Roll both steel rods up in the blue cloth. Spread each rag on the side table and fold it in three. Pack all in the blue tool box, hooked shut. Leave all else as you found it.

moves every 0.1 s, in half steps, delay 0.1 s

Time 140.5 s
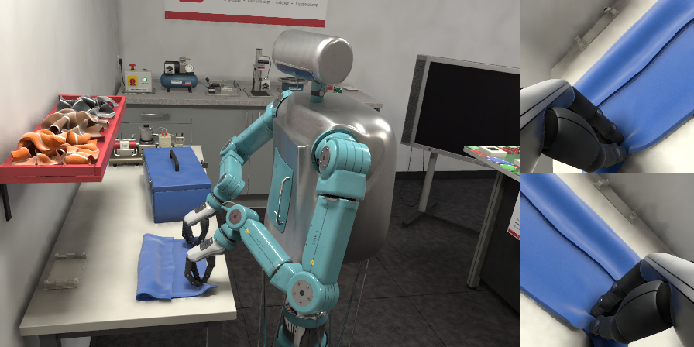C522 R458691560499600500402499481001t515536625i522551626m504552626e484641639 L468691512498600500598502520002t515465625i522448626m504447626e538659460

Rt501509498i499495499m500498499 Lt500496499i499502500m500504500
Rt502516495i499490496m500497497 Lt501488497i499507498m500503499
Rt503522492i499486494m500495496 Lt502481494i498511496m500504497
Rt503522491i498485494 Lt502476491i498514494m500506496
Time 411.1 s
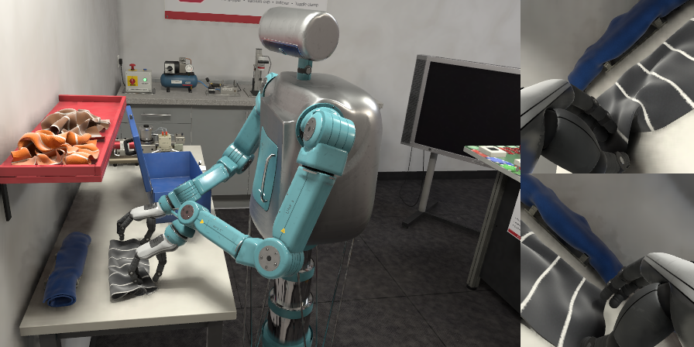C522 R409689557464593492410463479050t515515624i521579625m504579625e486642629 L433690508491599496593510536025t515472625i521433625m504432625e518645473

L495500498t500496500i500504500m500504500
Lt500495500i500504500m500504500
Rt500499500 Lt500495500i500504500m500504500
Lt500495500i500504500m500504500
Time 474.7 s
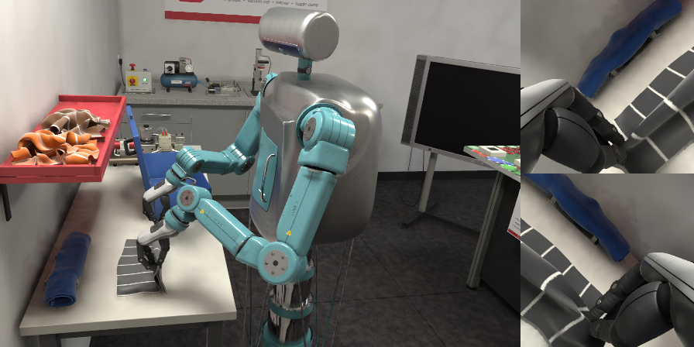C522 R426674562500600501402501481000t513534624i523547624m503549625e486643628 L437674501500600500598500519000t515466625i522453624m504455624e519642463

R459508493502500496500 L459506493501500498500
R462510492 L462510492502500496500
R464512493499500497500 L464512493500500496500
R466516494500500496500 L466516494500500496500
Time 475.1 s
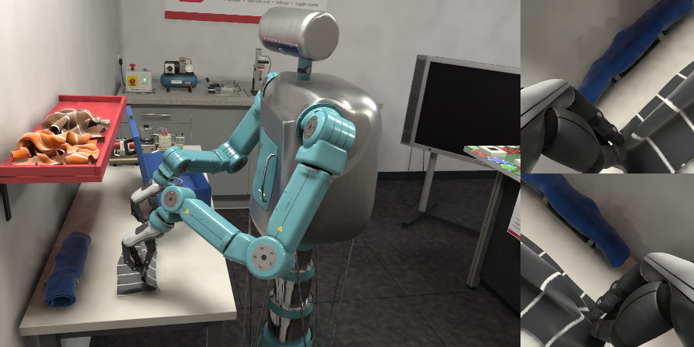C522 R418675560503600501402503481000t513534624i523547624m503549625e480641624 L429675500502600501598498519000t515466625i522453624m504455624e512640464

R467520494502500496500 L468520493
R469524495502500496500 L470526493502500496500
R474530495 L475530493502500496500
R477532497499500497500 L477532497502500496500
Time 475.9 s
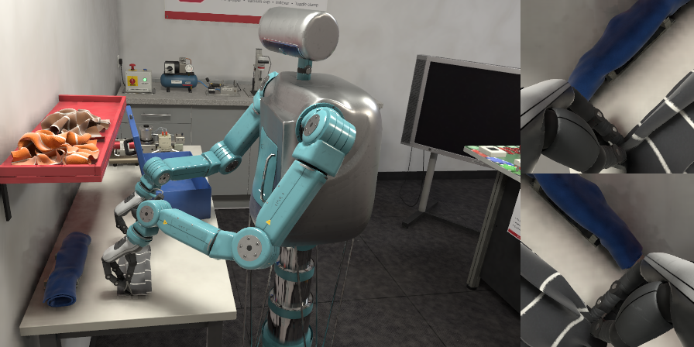C522 R407685558508600502402508481000t513534624i523546624m503549625e475639617 L419685498508600502598492519000t515466625i522453624m504455624e504638469

R498508499 L498508499
hold
L500502500
hold
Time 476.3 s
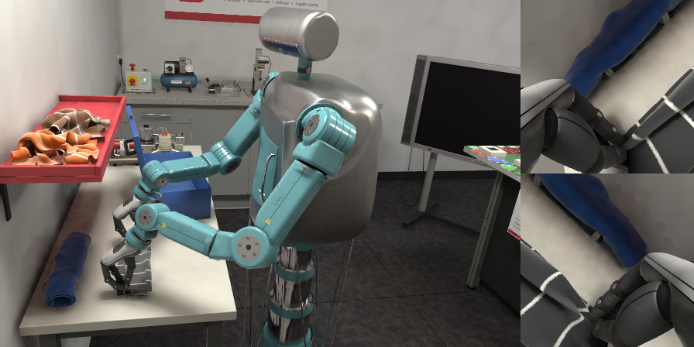C522 R407688558509600502402509481000t513534624i523546624m503549625e475639616 L418688498508600502598492519000t515466625i522453624m504455624e504638470

hold
R497500501t504516495i497492497m501496498 L498500499t502482494i498509496m500501499
R492500499499500502500t503504499i499505501m501508500 L494500499499500502500t501495497i499494500m500489501
R486500496498500504500t502491500i499520501m501515500 L487500499498500504500t500508500i500482502m500482502
R483498495499500506500t502487501i500523501m500519501 L484500497498500505500t501513500i500479501m500479501
R480498496498498510500t501485501i499521500m500514500 L481498498499500508500t500515501i500482500
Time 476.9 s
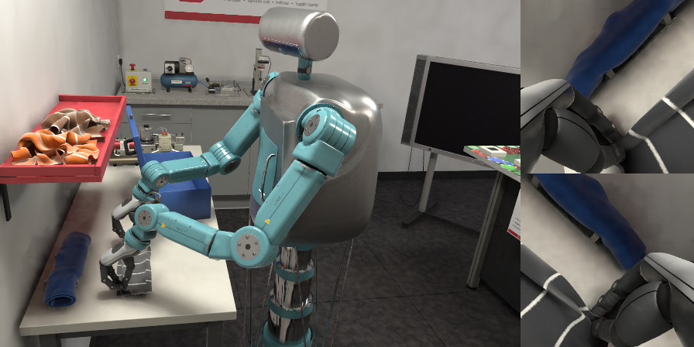C522 R405688557508600502402508481004t515535623i522553626m504556625e474639616 L416688498507600501598493519003t515464623i521447625m504446624e504638470

R480498496497498512500t500492501i499511500m500510500 L481498498498500510500t500508500i500489499m500489500
R482498496497500512500t500497500i500503500 L481498498498500510500t500503500
R482498496497500512500 L481498498497500512500
R484496497497500512500 L482494496499500513500m500499500
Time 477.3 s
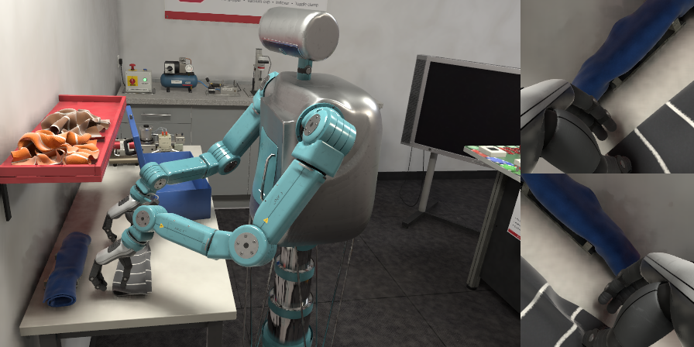C522 R401687556500600500402500481036t515521625i521572626m504571625e474638615 L412688497501600500598500519034t515478624i521429625m504429625e503637471

R486490498499500513500 L486490496499500513500
R490484498498500510500 L491484496498500510500
R496480498 L496482498
R502478501 L500478500499500502500
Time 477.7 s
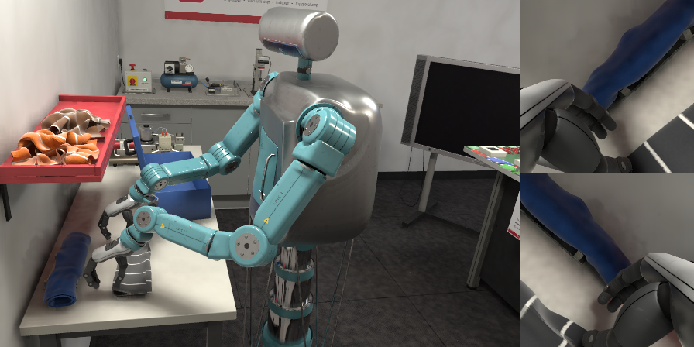C522 R397685556492600499402492481035t515522624i521572626m504572625e475639616 L409685496492600498598508519036t515479624i521428625m504428625e503638471

R504476502499500502500 L504476502499500502500
R506476501 L508476501
R508478501 L510478502
R508482501 L508482501
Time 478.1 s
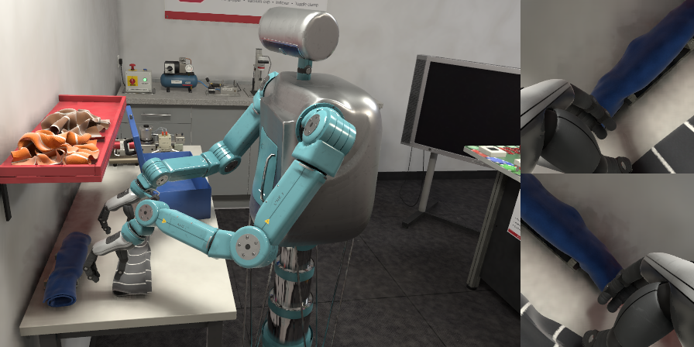C522 R398680556491600498402490481035t515522624i521572626m504572625e475639617 L410681496491600498598509519036t515479624i521428625m504428625e504638470

R506488501502500501500 L506488501
R504494500 L502494501499500502500
L500496500
hold
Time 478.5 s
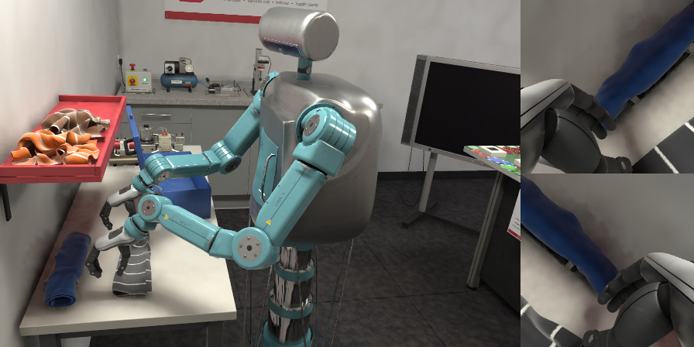C522 R399678556490599499402490481035t515522624i521572626m504572625e475639618 L411678497490599497598510519036t515479624i521428625m504428625e505638469

L500500500
Rt500502500i500498500m500499500
R505500498499500502500t500507500i500492500m500494500 L505502504t500494500i500505500m500506500e501498494
R515500496t500513500i500487500m500488500 L513502510501502503500t500488500i500511500m500511500
R527504494498498504500t500512500i500488500m500488500 L521502518t500488500i500511500m500512500
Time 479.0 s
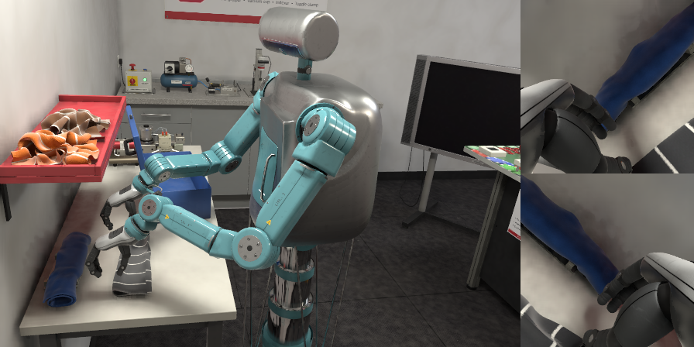C522 R400678556490599498402490481032t515523624i521569626m504571625e475639618 L411678497490599497598510519034t515478624i521429625m504429625e505638469

R534506493498498505500t500504500m500494500e520510515 L529506524500502504500i500508500m500507500
R538510493498498505500t500504500m500495500 L533512525499504506500t500496498i500502499m500502499
R538516493499498508500t500502499i500497499m500498499 L532516523499504508500t500499500i500502500m500502500
R533522495499498508500t501509497i499493497m500496498 L528522517499504508500t500499500m500501500
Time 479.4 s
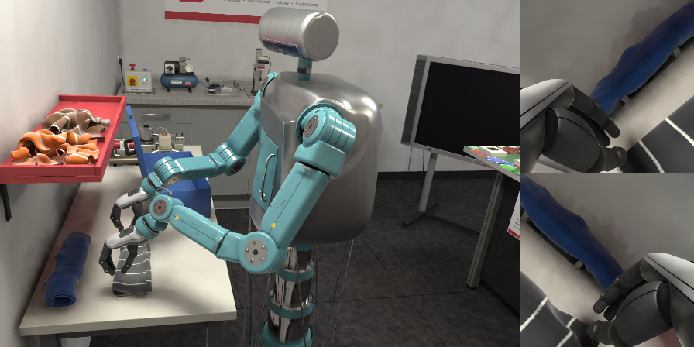C522 R406679555486599497403486480011t515533625i521558626m504560626e479641620 L416679501486599498598514517011t515466624i521440625m504440625e510640468

R525528498498498505500t500502499i500499499m500499499 L523528512499502506500t501493498i500505499m500503499
R518532499498498504500t500505499i500497499m500498500 L517532505500500504500t500500501i500501500m500502500
R513534501500500504500t500508497i500496498m500497499 L512534503500500504500t500498500i500501500m500501500
R508528501500500504500t501513495i499492497m500495498 L508528501t500493498i499504499m500502499
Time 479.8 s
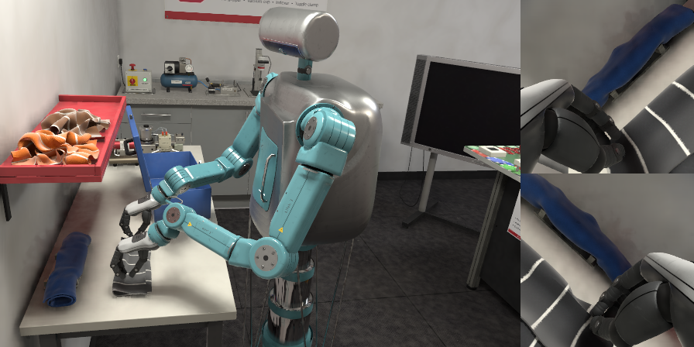C522 R412684554482598495404481478002t516538623i521554624m504557624e485644622 L421684504482598497597518515004t516462623i521443624m504442624e516643469

R504520502t499496502i500505502m500501501 L506522501499500502500t500499500i499500500m500501500
R499512502t500497501i500502501m500502501 L502512501t500494498i500504499m500502499
Rt501502500i500498500m500501501 Lt499505502i501498501m500499501
Rt500496502i500502501m500502501 Lt500499500i500501500m501500500
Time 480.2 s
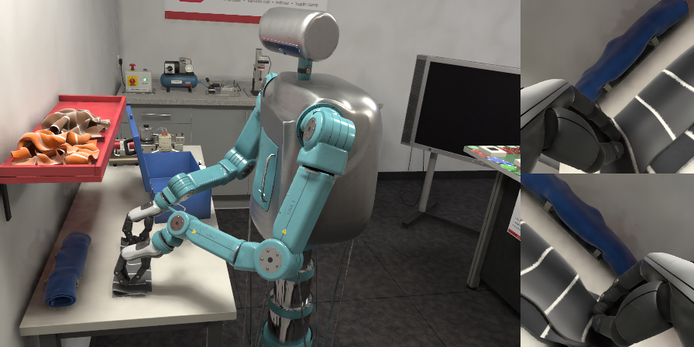C522 R412689554480598496405479478000t515540623i521555625m504556625e488645622 L422689504480598497597520515001t516460623i520444624m504444624e518644470

Rt500496502 Lt501495499i500503499m500501500
Lt500503501i500499501m500499501
Rt500498500
R500502500 L500502500
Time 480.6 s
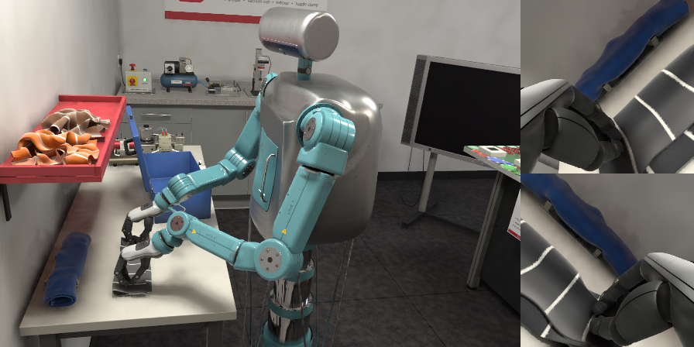C522 R412689554480598495405479478005t515537625i521557626m504557625e488645622 L422689504480598497597520515000t516458623i521445624m504444625e518644470

R500504500 L500504500
R500506500 L500506500
R500506500 L500506500
hold
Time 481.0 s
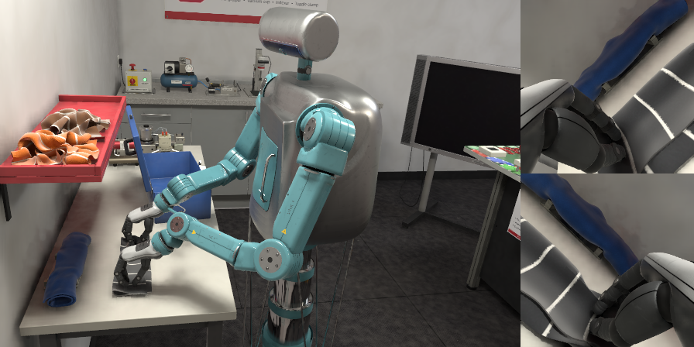C522 R412690554480598495405479478006t515536624i521557626m504557625e488645622 L422690504480598497597520515006t515464624i521443626m504442626e518644470

R500504500 L498504499
R492504499 L492506499
R484506497 L484506497
R474504495 L476506496
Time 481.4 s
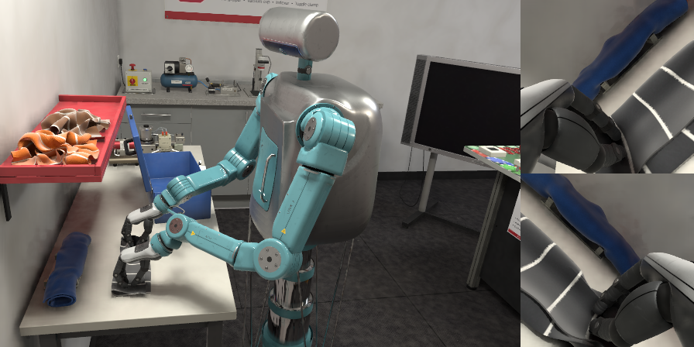C522 R411691554480598495405479478006t515536624i521557626m504557625e488645621 L421691504480598497597520515006t515464624i521443626m504442626e517644470

R470504493 L470506493
R467506494 L466504492
R466506494 L466504492
R466504494 L466506492
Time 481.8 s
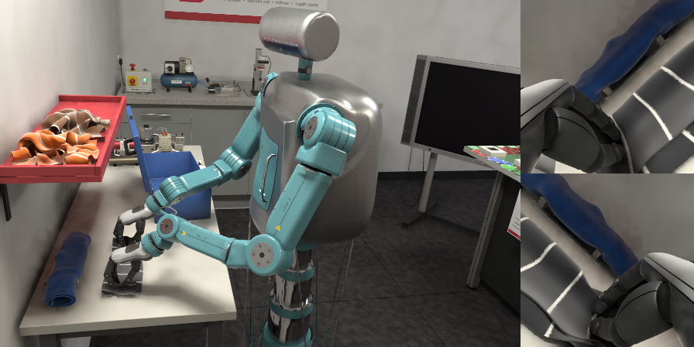C522 R405691553480598495405479478005t515537624i521557626m504557625e484644618 L415691503480598497597520515005t515463624i521443626m504442626e513643472

R466504494 L466506492
R466506494t500499501 L466504492
R466506494 L465506491t501502500
R467506494 L465506491
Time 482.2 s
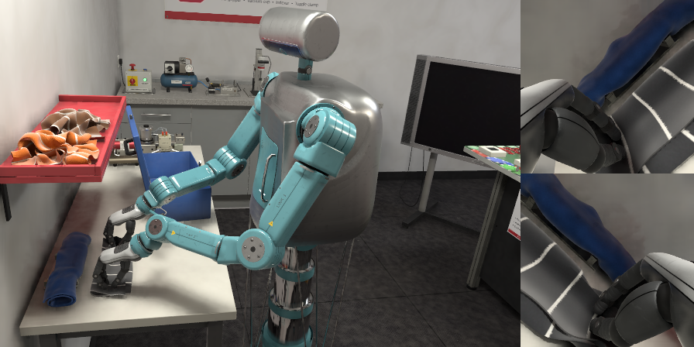C522 R398691551480598495405479478005t515537624i521557626m504557625e479642615 L408691502480598497597520515005t515463624i521443626m504442626e507641474

R469506495 L468504493
R475506498 L475504493
R483506499 L483506495
Rt500498501
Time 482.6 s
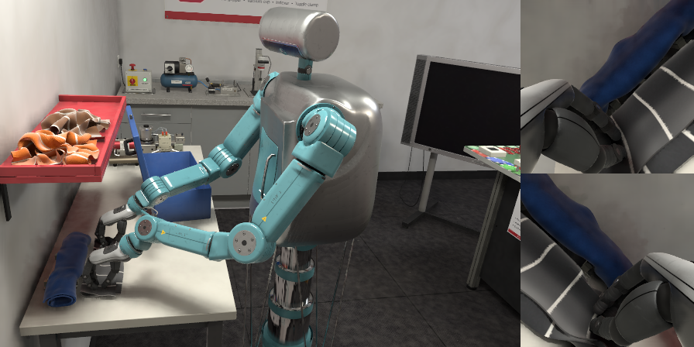C522 R393691550480598495405480478005t515537624i521557626m504557625e475640611 L402691500480598497597520515006t515464624i521443626m504442626e502638476

R497506501
Rt501498500 Lt500502501
hold
Rt501498500
R500502500 L501502498500500500500
R502490501 L501490498t500501501
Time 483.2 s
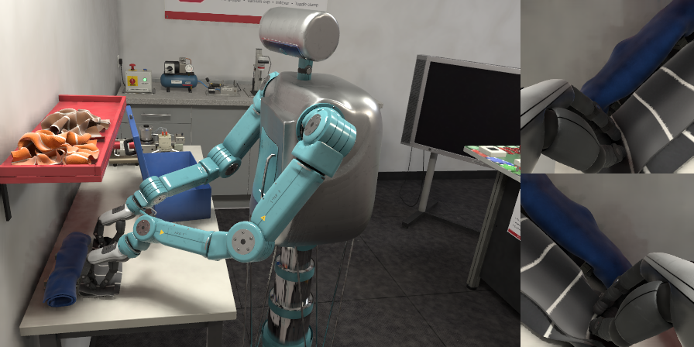C522 R392691550480598495405479478006t515536624i521557626m504557625e475639611 L402691500480598497597520515006t515464624i521443626m504442626e501638476

R502474501 L503474499
R505458502499500502500 L504456500499500502500
R514446504498500504500t499501500 L513446501498500504500t500499500
R532444507498500505500 L531444505499500506500t500499499
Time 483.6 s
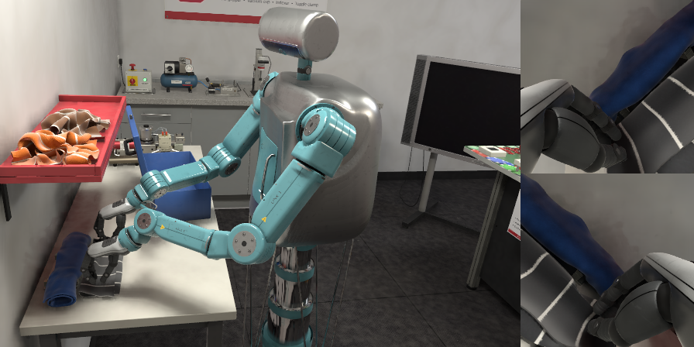C522 R393685550479598495405479479007t516535625i521557626m504557625e475639612 L402684500479598497597521515007t515465625i521443626m504442626e502638474

R548444510499500506500 L548444510499500508500
R562448512499500508500 L562448512499500508500
R569450513499500508500e536512542 L571450514499500508500e549514473
R569452513499500508500 L569452513499500508500
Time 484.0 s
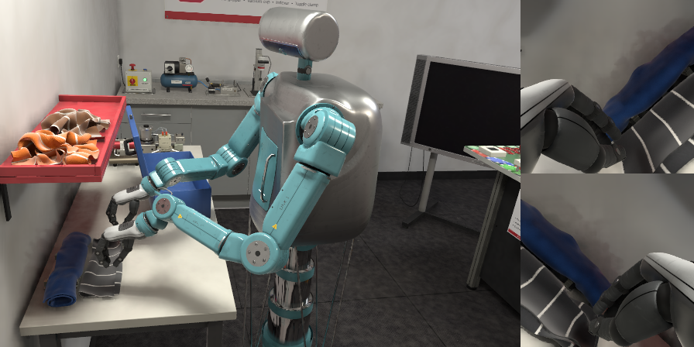C522 R403673553474596494406473479006t515536625i521557626m504557625e480642619 L413673502473596496595527515006t515464624i521443626m504442626e510641470

R567452512499500508500 L564452513499500508500
R566452514499500508500 L564452513499500508500
R564454513499500508500 L564454513499500508500
R555462509499500508500 L554462511497500507500
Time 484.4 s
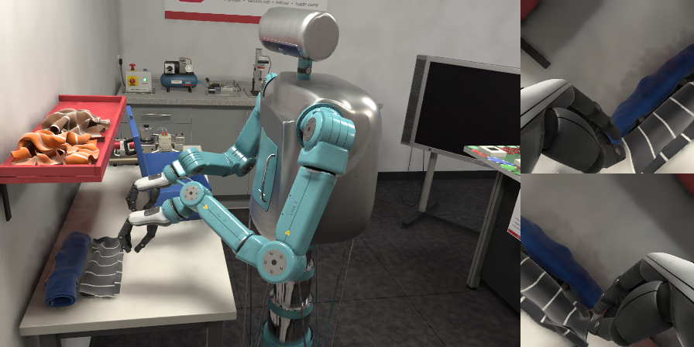C522 R415663555469595492408468479006t515536625i521557626m504557625e488644626 L425663504468595496593533515006t515464624i521443626m504442626e520643466

R542470508499500506500 L542470508498500505500
R530480507500500504500 L530478507498500504500
R520488504 L520488504499500502500
R511496500e500498504 L510494502
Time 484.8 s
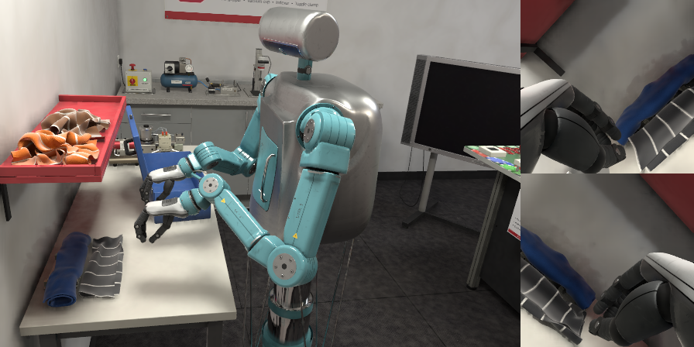C522 R425656557464593491410463479006t515536625i521557626m504557625e493645630 L435656506463593494592537514006t515464624i521443626m504442626e526645465

hold
R498500499
hold
R500498500
R500488500e522502486 L499490502e511498516
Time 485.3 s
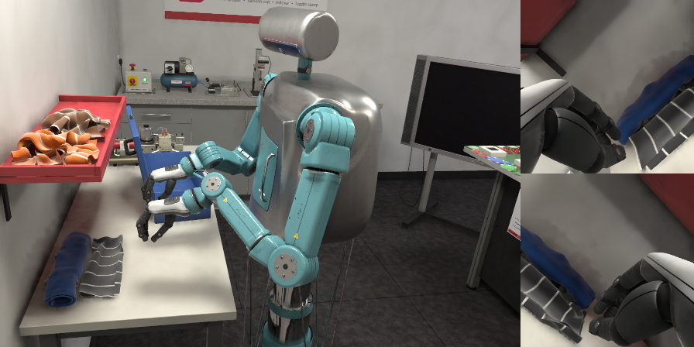C522 R426656557464593492410463479006t515536625i521557626m504557625e493645630 L436656506463593494592537514006t515464624i521443626m504442626e526645465

R500472500499500502500e541494472 L499474502e523490536
R503458499e546480466 L500456500499500502500e527480547
R502448501e540472463 L501448498e525472548
R500448500e533468464 L500448500e518468543
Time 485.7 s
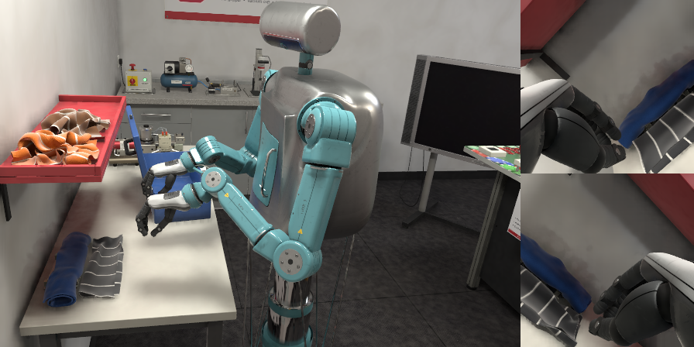C522 R426650557463593491410462479006t515536625i521557626m504557625e499643625 L436650507463593494592538514006t515464624i521443626m504442626e530643471

R498454499e528466471 L500452500e515466535
R498458499e526464476 L500458500e515464531
R500460500e526464476 L500460500e517464531
R502460501e527464473 L500460500e515464535
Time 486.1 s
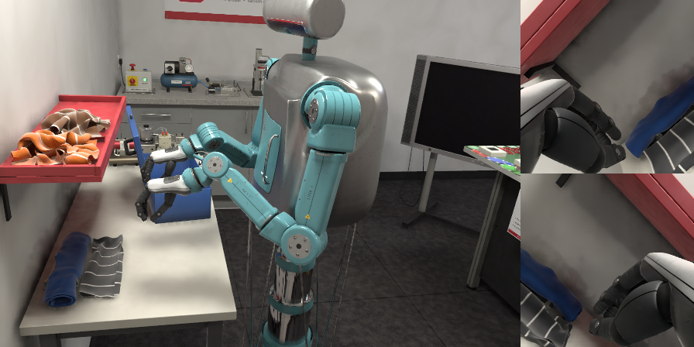C522 R426640557463593491410462479006t515536625i521557626m504557625e506636619 L436640507463593494591538514006t515464624i521443626m504442626e533636479

R500468500e532464472 L500466500e519464537
R500482500e534472473 L500480500e521472538
Re524488480 Le515488526
L500502500
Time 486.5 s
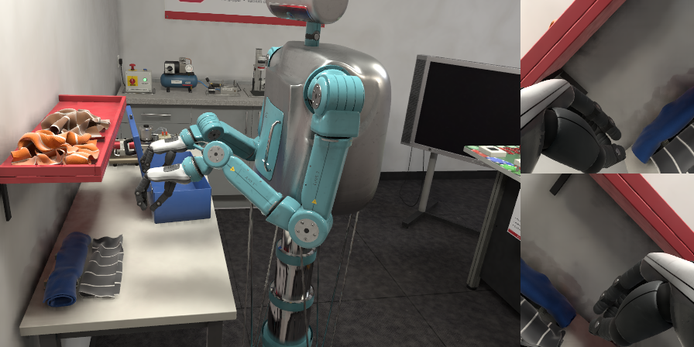C522 R426633557463593491410462479006t515536625i521557626m504557625e512629614 L436633507462592494591538514006t515464624i521443626m504442626e537629486

hold
hold
R500496500m500499500 L500496500i500499500
R503486497t500495500i500506500m500505500e483498508 L503486497t500506500i500494500m500494500e490496483
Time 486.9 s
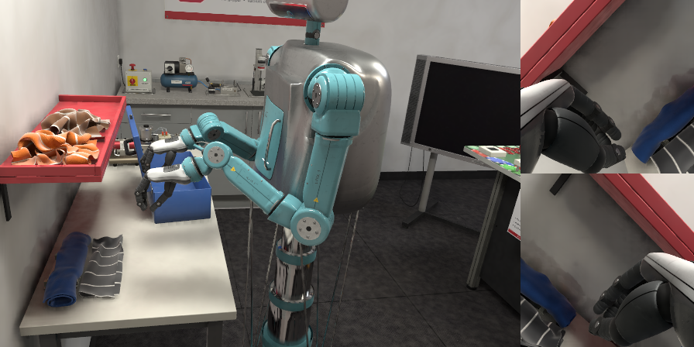C522 R426634557463593491410462479006t515536625i521557626m504557625e514629613 L436633506463593494591538514006t515464624i521443626m504442626e538629488

R505472493500498500500t500489500i500511500m500511500e466494518 L506474496500502500500t500511500i500488500m500488500e482494461
R507458490501494498500t500484500i500516500m500516500e448490523 L508458492501506498500t500516500i500484500m500486500e470488445
R510446487501492498500t500482500i500518500m500517500e436488522 L508446491501506498500t500517500i500483500m500485500e465488450
R512434483500492500500m500512500e430484511 L509436489501508498500m500488500
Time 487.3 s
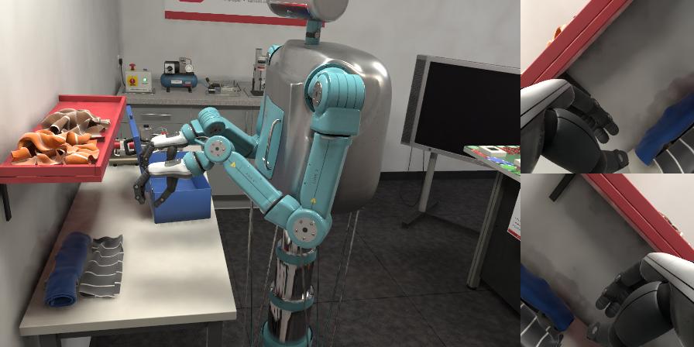C522 R427628556463593491410462478025t515527625i521567626m504567625e507628616 L437628506463593495592538512026t515473624i521432626m504432626e534627481

R511430481500492500500m500507500e426482498 L507430488500508500500
R505428478499492497500e425476487 L505426485500508500500
R503428477501492498500e421470481 L501428483501508498500
R502428475500490500500e423466477 L498430484501510498500
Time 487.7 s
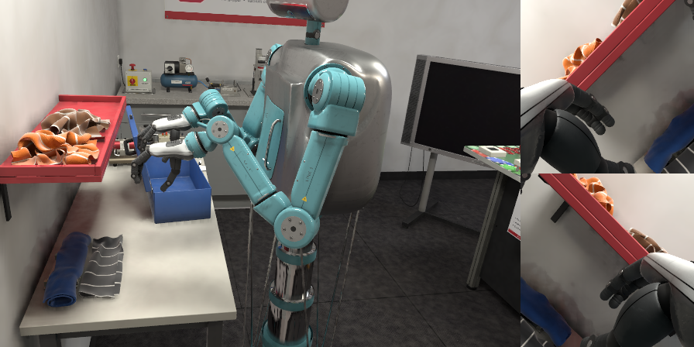C522 R429614552464593489411462473050t515515625i521579626m504579625e492624616 L439614503462593497592538507049t515485624i521421626m504421626e526625475

R501430474501490498500e421460476 L498430484500510500500
R497428472502490496500e412446472 L496426483501508498500e432462466
R493426471503492493500e407434472 L493426482501508492500e419448460
R485424469504492491500e409422469 L487426479500508489500
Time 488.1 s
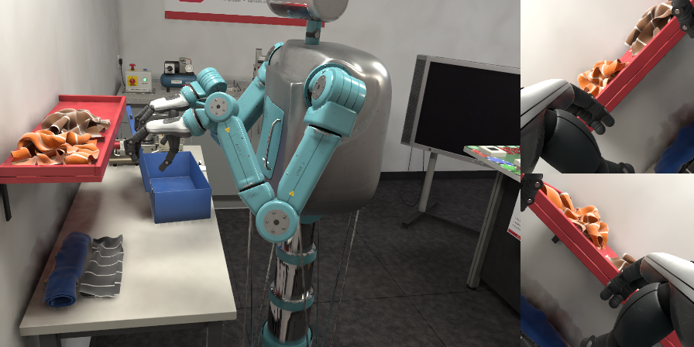C522 R429599546466593487413464466050t515514625i521580626m504579625e475615611 L438599500463593500593537501050t515486624i521421626m504420626e514619471

R481422468502490490500e417414470 L481424479499508488500
R482426466502490490500e426410474 L478426480499510488500e424430473
R480432465505490489500e438410477 L476432481500510489500e440422454
R475444463505492489500e452418481 L471444476500508489500e456426452
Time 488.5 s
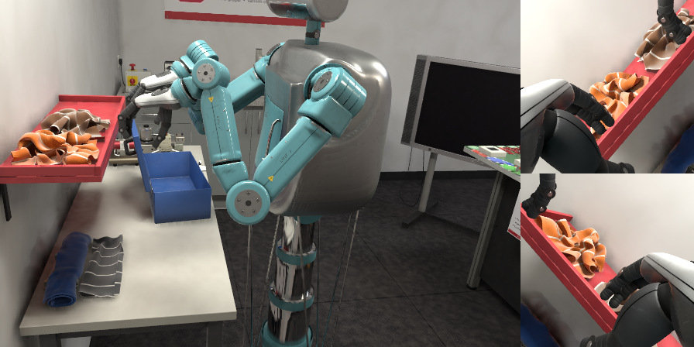C522 R426583539473596488413470460050t515514625i521580626m504579625e457597605 L435583496471596502595529495050t515486624i521421626m504420626e497606466

R470456463504492491500e463428486 L467456475500508489500e468432459
R463466466505492489500e469430491 L458466477499506488500e474434460
R451470467505494489500e471426496 L449470477499506488500e478430460
R438474468505496489500e477422498 L436474476499504488500e480426465
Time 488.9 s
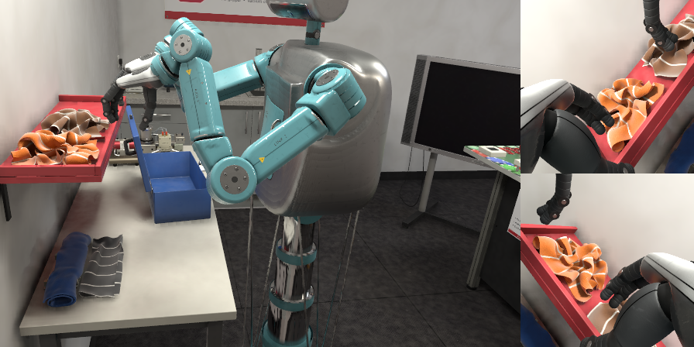C522 R420573532482598491414479453050t515514625i521580626m504579625e448581601 L428573491479598503597521489050t515486624i521421626m504420626e489591456

R429480469505496489500e482424496 L428480475499504488500e479434484
R433486473504496491500e487434494 L432486476500504489500e477450503
R442492479503496493500e493450490 L442494483500504491500
R456496485e497468488 L457498490
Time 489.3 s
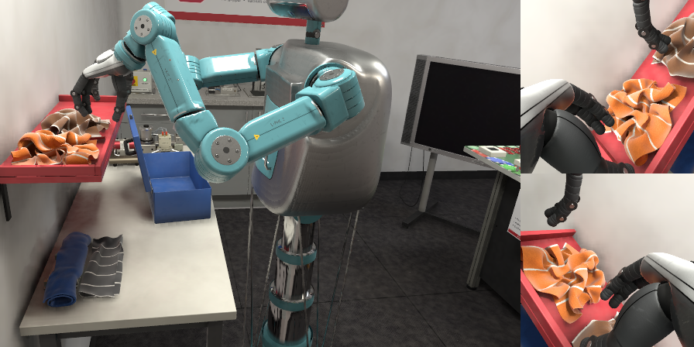C522 R407569526490599495414489450050t515514625i521580626m504579625e444565600 L415569486489599502598511486050t515486624i521421626m504420626e484577453

R469500491501498498500 L470500493498500499500
R485502495 L485500495
L496500498500500500500
hold
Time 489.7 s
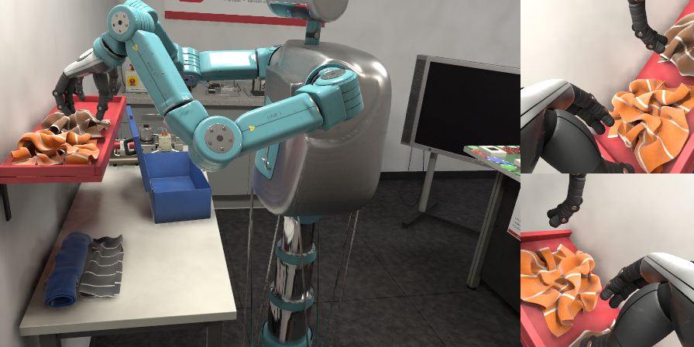C522 R401568523493600496414492449050t515514625i521580626m504579625e444560597 L408568484492600502598508485050t515486624i521421626m504420626e481573455

hold
L493504501500498500500t500496500i500503500m500503500
L484508502499494497500t500494500i500505500m500505500
L474514504499490497500i500505500m500505500
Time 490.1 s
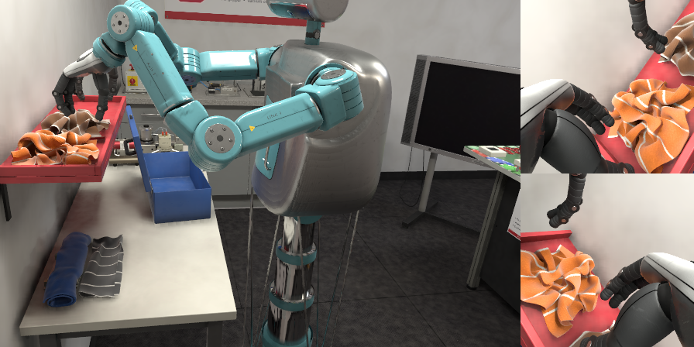C522 R401568523493600496414492449050t515514625i521580626m504579625e444560598 L408569484492600502599508485049t515485624i521421626m504421626e481573455

L470520504499488497500t500496500i500506500m500505500
L468526503500486496500t500499500i500502500m500502500
L468528503498484495500t500495499i500504499m500502499
L470532504498482495500t500499500i500502500m500502500
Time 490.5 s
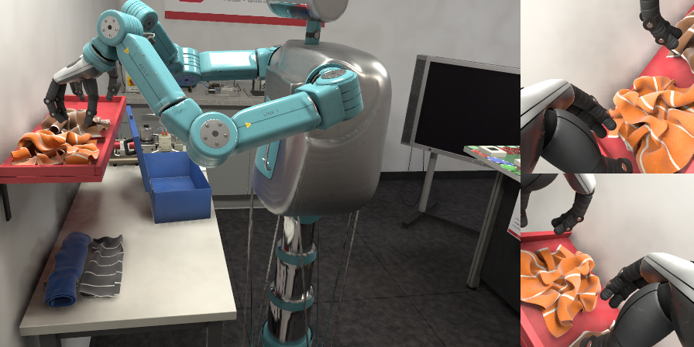C522 R400569523493600496414491449050t515514625i521580626m504579625e444560598 L402573485495600501600505493037t515480624i521428626m504427626e479572459

L472534503500482496500t500497500i500503500m500502500
L475536502501484494500t501491499i500507499m500504500
L479540504501486494500t500498500i500501500m500501500
L486542502501490494500t500502500i500498500
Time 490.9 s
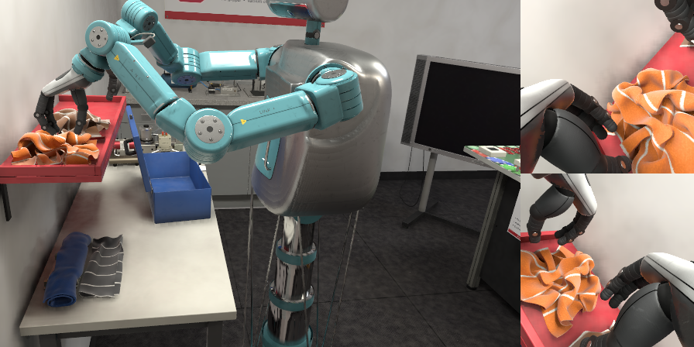C522 R400569523493600496414491449050t515514625i521580626m504579625e444560598 L396580485500600500600500506030t516476624i521431625m504429625e476572463

L492542503501494494500
L497536501499496497500
L500532500
L501524498
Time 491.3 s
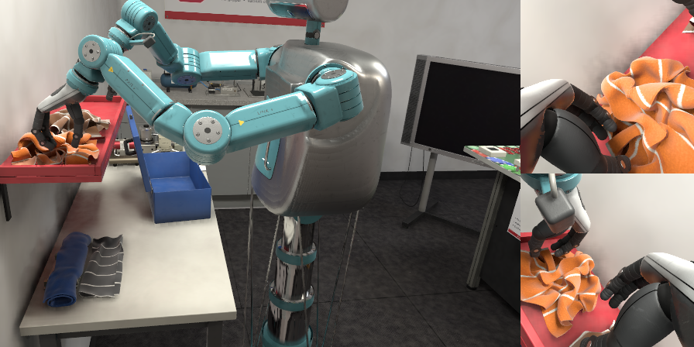C522 R400569523493600496414491449050t515514625i521580626m504579625e444560598 L394588486504600500599496512032t515477624i521430625m504429625e476574466

L501514498
L500506500
hold
hold
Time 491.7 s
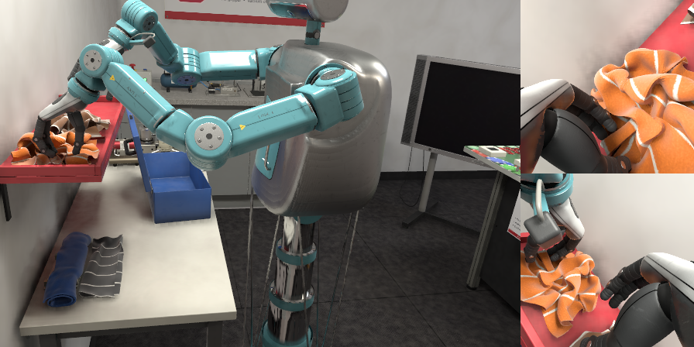C522 R400569523493600496414491449050t515514625i521580626m504579625e444560598 L394592486503600500599497512033t515477624i521429625m504429625e477576465

Lt500496500i500505500m500505500
hold
Li500505500m500505500
Lt500497500i500505500m500505500
Lt500497500i500505500m500505500
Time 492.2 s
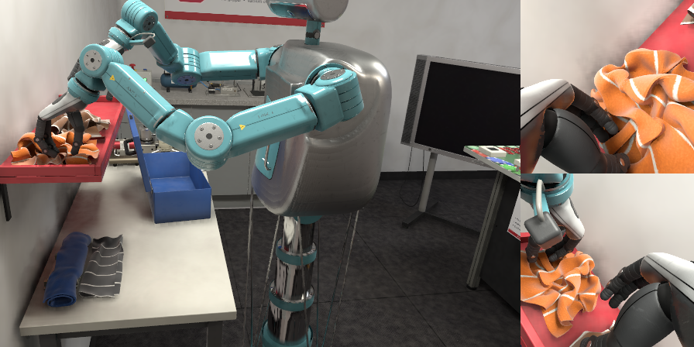C522 R400569523493600496414491449050t515514625i521580626m504579625e444560598 L394592486503600500599497512025t516474624i521434625m504434625e477576465

Lt500497500i500505500m500505500
Lt500497500i500505500m500505500
Lt499496500i500505500m500505500
Li500505500m500505500
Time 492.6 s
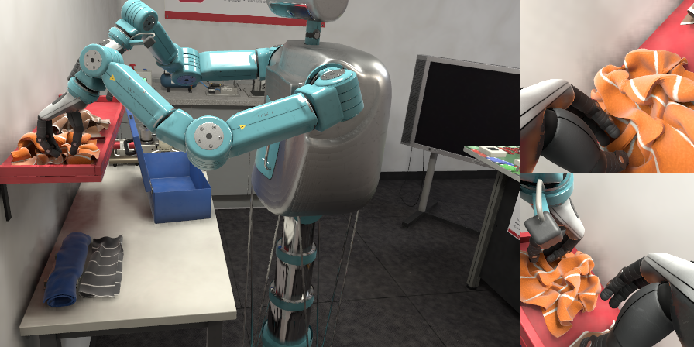C522 R400569523493600496414491449050t515514625i521580626m504579625e444560598 L394592486503600500599497512016t516471624i521440625m504440625e477576465

Lt500496500i500506500m500505500
Lt500496500i500506500m500505500
Lt500496501i500506500m500505500
Lt500496500i500506499m500506500
